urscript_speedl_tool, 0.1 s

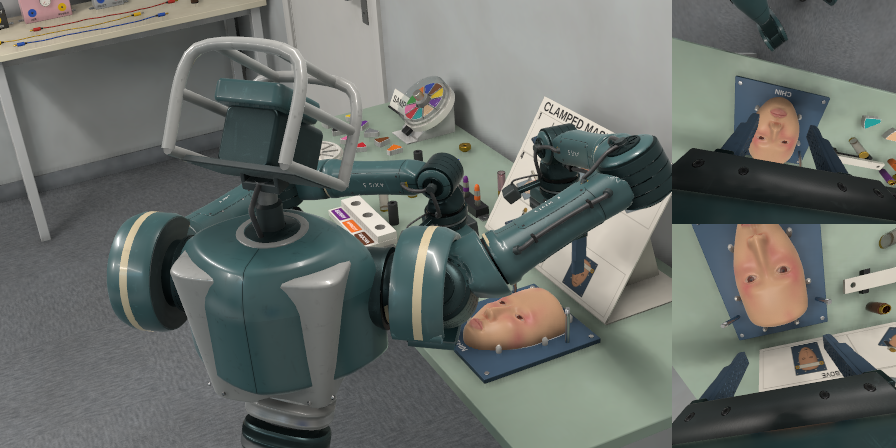R 298 893 1485, 0 100 1, -39 -1 92, 104. L 115 892 1410, 10 99 4, -38 0 93, 67. Base. Camera 1024, -5 47 88, 99 11 0

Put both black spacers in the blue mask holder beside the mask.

speedl(in_tool([0.000, 0.000, 0.000, 0.00, 0.00, 0.00]), a=5) # right
rq_move(14) # right
speedl(in_tool([0.000, 0.000, 0.000, 0.00, 0.00, 0.00]), a=5) # left
rq_move(100) # left
set_base([0.021, 0.040, -0.04])
